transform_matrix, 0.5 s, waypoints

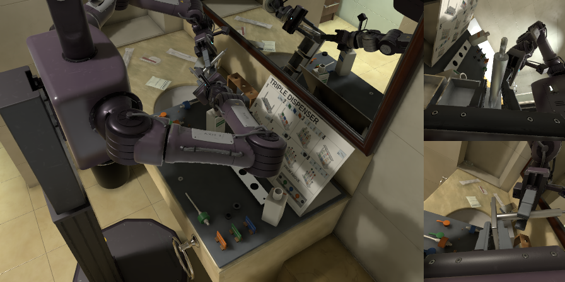R 460 143 265, 18 91 -36, 85 4 53, 12. L 510 169 289, -35 -90 -27, -51 -6 86, 27. Base. Camera -50 -778 1080, 35 58 -73, 86 -51 1
right matrix: -0.496 0.849 0.182 0.460 0.403 0.040 0.914 0.143 0.769 0.527 -0.362 0.265; gripper: 0.012
left matrix: 0.784 -0.515 -0.346 0.510 -0.437 -0.061 -0.898 0.169 0.441 0.855 -0.273 0.289; gripper: 0.027
base: 0.000 0.000 0.000

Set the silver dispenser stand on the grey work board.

right matrix: -0.491 0.852 0.180 0.462 0.402 0.038 0.915 0.144 0.773 0.522 -0.361 0.268; gripper: 0.000
left matrix: 0.778 -0.518 -0.357 0.503 -0.428 -0.021 -0.903 0.169 0.460 0.855 -0.238 0.284
